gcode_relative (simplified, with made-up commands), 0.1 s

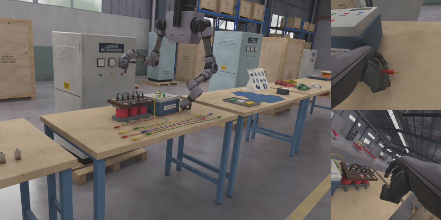R 512 -172 284, 43 43 -80, 62 51 60, 10, tips 16 29 109, 22 64 109, 5 44 74, -11 40 66, -27 37 59. L 216 251 14, -46 -13 -88, -47 88 11, 0, tips 15 -34 108, 22 -55 109, 5 -44 64, -12 -41 57, -27 -39 52. Base. Camera 1904 1472 552, -74 -63 -26, -66 75 7

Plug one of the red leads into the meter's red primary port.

T1 G91 G1 X0.0 Y0.0 Z0.0 A0.0 B0.0 C0.0 S9.5
T2 G91 G1 X0.0 Y0.1 Z8.0 A0.0 B0.0 C0.0 S0.0
